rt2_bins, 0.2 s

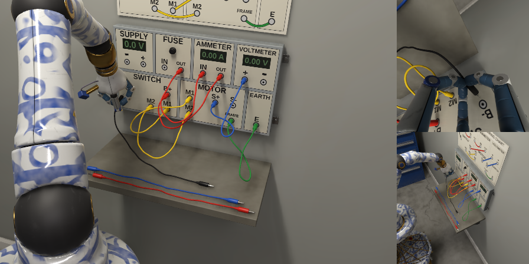R 645 213 974, 41 1 -91, 80 47 37, 0, tips 0 -1 132, 9 6 132, -10 6 133. Base. Camera -290 -312 1456, 85 25 -47, 30 -95 5

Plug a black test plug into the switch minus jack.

0 129 128 131 128 128 126 255 128 128 128 128 128 128 128 128 128 128 128 128
